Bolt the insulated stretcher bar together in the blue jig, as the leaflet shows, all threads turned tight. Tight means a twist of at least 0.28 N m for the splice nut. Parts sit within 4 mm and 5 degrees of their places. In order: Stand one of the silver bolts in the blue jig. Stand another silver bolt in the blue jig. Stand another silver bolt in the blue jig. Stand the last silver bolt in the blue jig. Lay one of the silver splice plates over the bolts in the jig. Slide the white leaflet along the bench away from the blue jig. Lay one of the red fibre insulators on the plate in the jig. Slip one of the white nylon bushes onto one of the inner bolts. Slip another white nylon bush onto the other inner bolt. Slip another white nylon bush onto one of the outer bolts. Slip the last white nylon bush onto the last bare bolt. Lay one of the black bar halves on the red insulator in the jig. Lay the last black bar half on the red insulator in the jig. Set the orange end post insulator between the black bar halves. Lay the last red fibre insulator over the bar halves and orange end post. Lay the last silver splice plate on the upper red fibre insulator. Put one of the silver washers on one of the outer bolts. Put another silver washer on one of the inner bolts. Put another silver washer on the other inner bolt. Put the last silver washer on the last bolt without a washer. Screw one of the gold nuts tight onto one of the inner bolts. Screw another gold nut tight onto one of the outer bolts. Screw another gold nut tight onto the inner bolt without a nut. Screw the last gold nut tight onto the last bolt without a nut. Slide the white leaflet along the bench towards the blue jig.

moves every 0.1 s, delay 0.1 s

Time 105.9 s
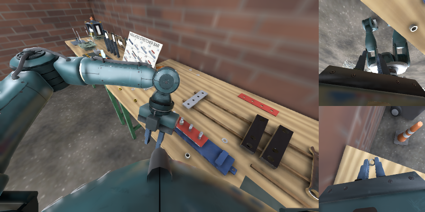C546 R712586272541591490473502404018e636535223 L495587289482591463590500457030e432533311 E500546

B487488484
B494494492
hold
hold
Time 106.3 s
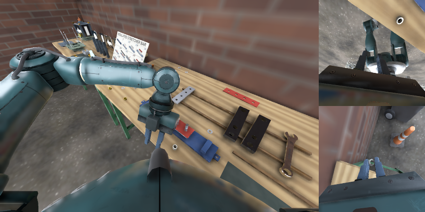C546 R712585272541591490473502404018e635535225 L495587289482591463590500457030e430533311 E500546

hold
hold
R498500501 L498500500
R488500507500497500500 L488500503502500499500
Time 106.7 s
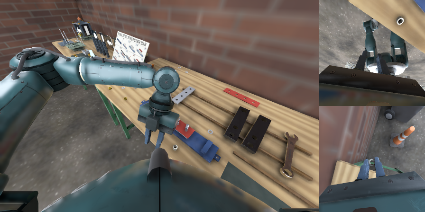C546 R711586272541591490473502404018e635535225 L494587289482591463590500457030e430533311 E500546

R476500513500494500500 L475500506504500498500
R465500519500491500500 L462499508505500497500
R457501524500489500500 L454499510506500497500
R453501526500488500500 L451500511507500497500
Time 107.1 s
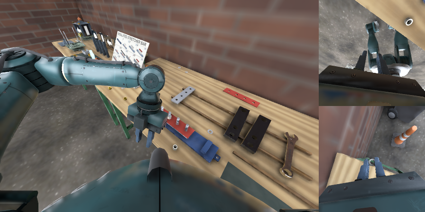C546 R697586280542590495486502401018e634533218 L479587292486594469590499457030e413532306 E500546

R452502527500488501500e498500492 L450500511507500497500
R452502526500488501500e499501496 L449499511507500497500
R453501527500488501500e500502499 L450499511507500497500
R453501527500488501500 L449499511507500497500
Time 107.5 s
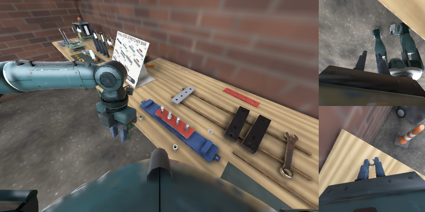C546 R679586289542591502502502400018e633533216 L460586296491597479590499457030e389532290 E500546

R454501526500488500500 L451499511507500497500
R453502525500488500500 L451500511507500497500
R451501525500488501500 L450499511507500497500
R451501523500488501500 L450499511507500497500
